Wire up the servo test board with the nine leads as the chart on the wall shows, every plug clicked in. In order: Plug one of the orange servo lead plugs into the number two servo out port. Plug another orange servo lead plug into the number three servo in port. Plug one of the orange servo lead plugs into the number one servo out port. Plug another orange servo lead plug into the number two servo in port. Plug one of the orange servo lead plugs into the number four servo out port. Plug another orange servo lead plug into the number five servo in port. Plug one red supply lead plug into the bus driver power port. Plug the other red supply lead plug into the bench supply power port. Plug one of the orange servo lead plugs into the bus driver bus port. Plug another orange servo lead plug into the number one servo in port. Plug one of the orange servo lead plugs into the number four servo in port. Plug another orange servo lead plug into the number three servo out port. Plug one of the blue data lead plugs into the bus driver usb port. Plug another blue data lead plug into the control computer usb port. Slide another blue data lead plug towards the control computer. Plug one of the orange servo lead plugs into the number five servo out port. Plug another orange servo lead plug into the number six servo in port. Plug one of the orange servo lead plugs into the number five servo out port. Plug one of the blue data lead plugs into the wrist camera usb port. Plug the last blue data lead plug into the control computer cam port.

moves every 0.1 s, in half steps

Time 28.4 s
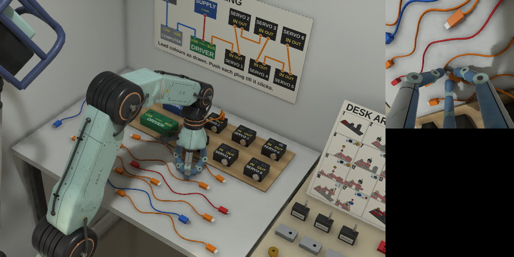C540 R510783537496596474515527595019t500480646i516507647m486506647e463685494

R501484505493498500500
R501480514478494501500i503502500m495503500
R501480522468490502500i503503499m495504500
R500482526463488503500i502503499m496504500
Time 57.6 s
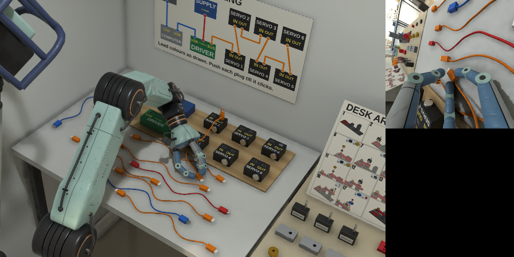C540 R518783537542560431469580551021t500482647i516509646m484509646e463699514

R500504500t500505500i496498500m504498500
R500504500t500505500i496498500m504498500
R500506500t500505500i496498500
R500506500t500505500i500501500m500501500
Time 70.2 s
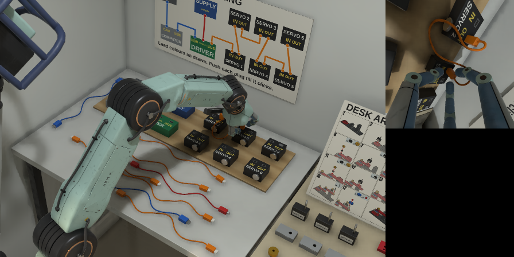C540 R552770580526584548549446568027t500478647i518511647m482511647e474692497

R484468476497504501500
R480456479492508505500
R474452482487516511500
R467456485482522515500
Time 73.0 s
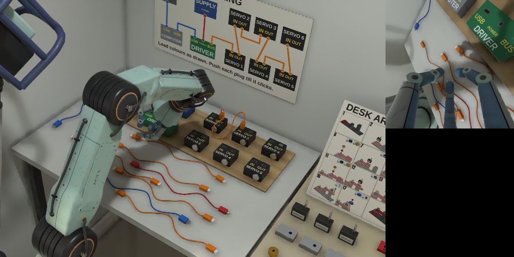C540 R476766564440578520574563475026t500479647i518511647m482510647e461684491

R452532494509526524500
R452536494510526525500
R457540497511526523500
R463542499511524521500
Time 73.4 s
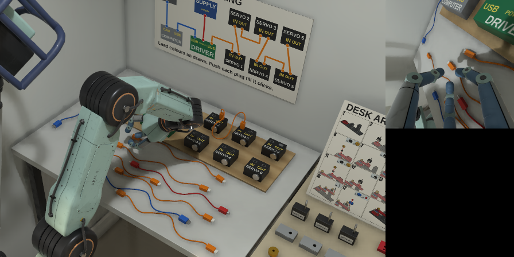C540 R465774564433564538556577468026t500479647i518511647m482510647e460682489

R472538499508516514500
R481530500503506507500
R492518502
R497506501
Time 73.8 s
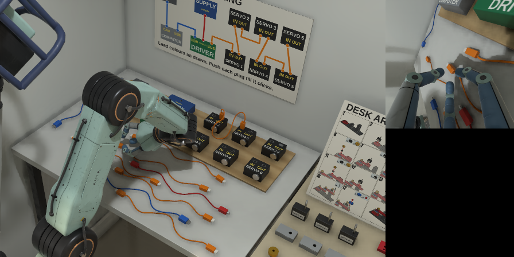C540 R462779564432560543551580468026t500479647i518511647m482510647e461683490

hold
hold
R479510511
R461518521
R471522517
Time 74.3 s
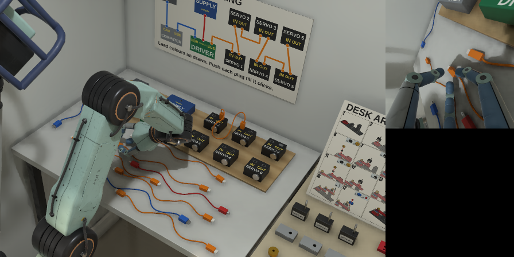C540 R458781566432560542551580468026t500479647i518511647m482510647e461684492

R489520507
R497514501
R500508500
R500506500
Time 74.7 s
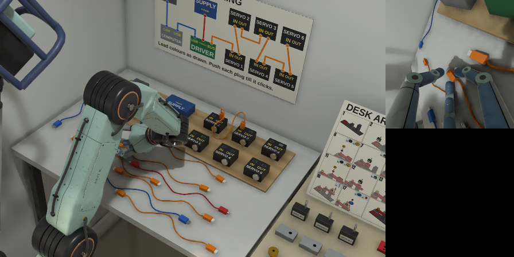C540 R457784567432560543551580468025t500479647i518509646m483509647e462685493

hold
hold
Rt500506500i496500501m505499501
Rm505499500
R500506500t500506499i495500500m505499500
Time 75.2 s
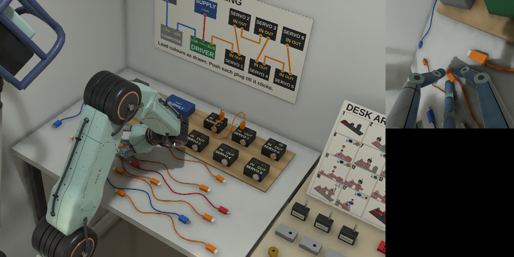C540 R457784567432560543551580468018t500483647i515507647m485507647e462685493

R500508500t500506500i495499500m506498500
R500508500t500505500i499502500m501501500
R498510499t500505500
R497512501t500505500
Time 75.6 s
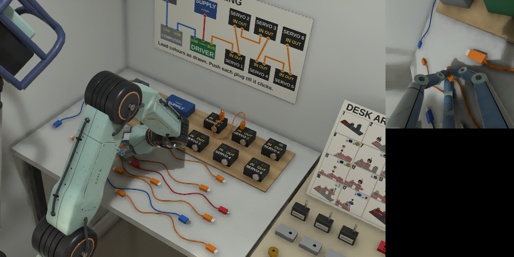C540 R457785567432560543551580468010t500489647i514503646m487503646e462685494

R497512501t500502500i499504501m502503501
R497514501t500511494i486498494m514497494
R497516501t500521486i474491484m526490483
Rt500528480i466487474m533486473
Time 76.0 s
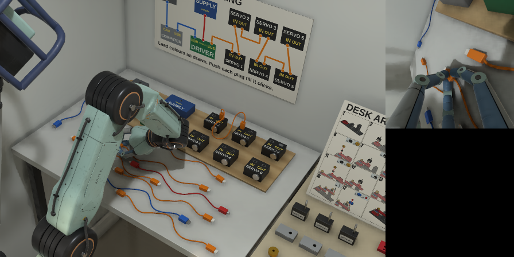C540 R457786567432560543550580468007t500490647i513501645m489501645e462686494

hold
Ri468488475
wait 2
Rt500493499
Rt500489499
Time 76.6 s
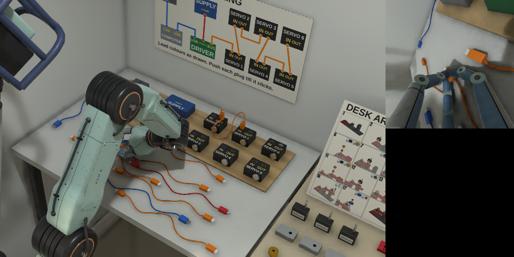C540 R457786567432559543550581468007t500489646i512499644m489499644e463686495

Rt500490498i468490476m532489475
Rt500493498i468495478m532494477
Rt500499500i468498479m532497478
Rt500507501
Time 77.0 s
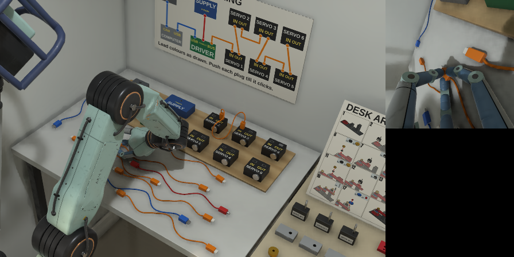C540 R456787567432560543551580468017t500478644i512493642m489493643e463686495

hold
Rt500506501
Rt500504500
hold
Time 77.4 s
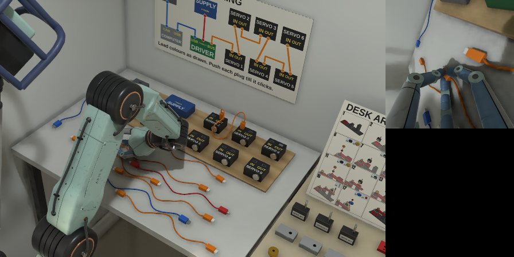C540 R456787567432560543551580468014t500481647i512494643m489494643e463686495

hold
Rt500505498i482504493m518503492
Rt500516493i481502493m519501492
Rt500525486i470496481m530494480
Rt500526483i466492474m534491473
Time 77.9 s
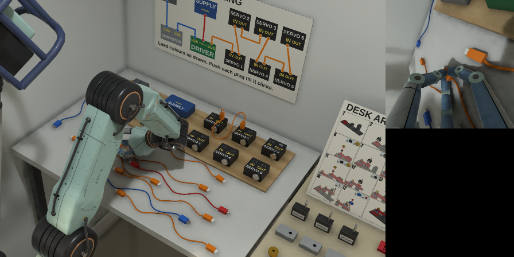C540 R456787567432560543551580468011t500485646i513496644m489496644e463686495

Rt500523485m534490472
Rt500521487i465491473
Rm534490472
Rt500520488
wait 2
Rt500491500i465491472m535490472
Rt500487500
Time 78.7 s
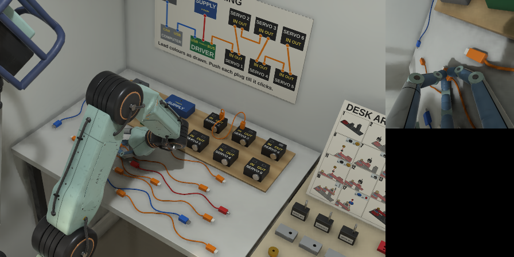C540 R456787567432560543551580468013t500483644i512494643m489494644e463686495

Rt500488498i465492473
Rt500490499i465495475m535495474
Rt500499500i465497476
Rt500506501
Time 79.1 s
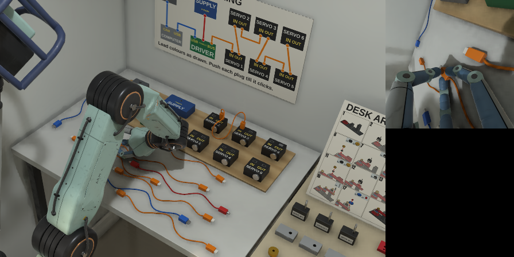C540 R456787567432560543551580468021t500473643i512492642m489491643e463686495

hold
hold
hold
Rt500508499
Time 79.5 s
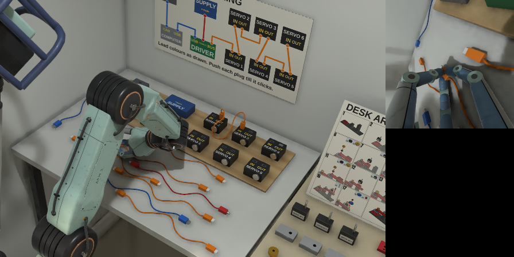C540 R456787567432560543551580468018t500478644i512492642m489491643e463686495

Rt500512498
Rt500515497
Rt500516495
R502490501t500516493
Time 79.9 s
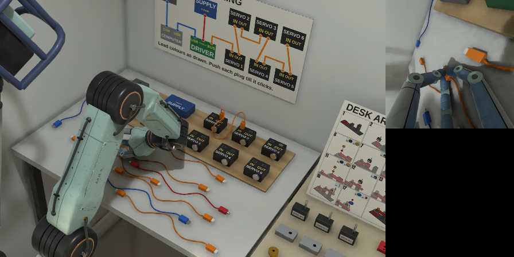C540 R456787567432560543551580468013t500483646i512494644m489494644e463686495

R502480501t500515490i465494474m535493473
R500474500
R498470499
R500464500
